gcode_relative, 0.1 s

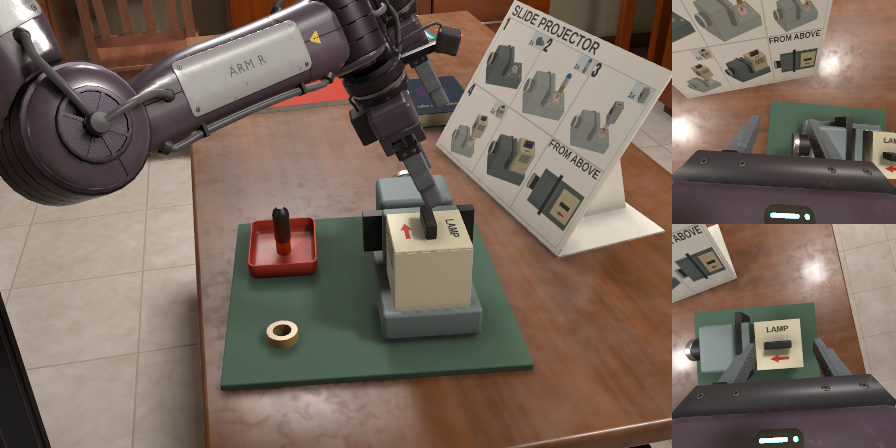R 511 -4 223, 41 0 -91, 1 -100 0, 77. L 562 244 236, 45 0 -89, 0 -100 0, 63. Base. Camera 383 -789 639, 2 86 -51, 100 -5 -4

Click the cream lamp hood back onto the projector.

T1 G91 G1 X-6.6 Y-18.3 Z5.8 A0.0 B-0.5 C0.0 S77.1
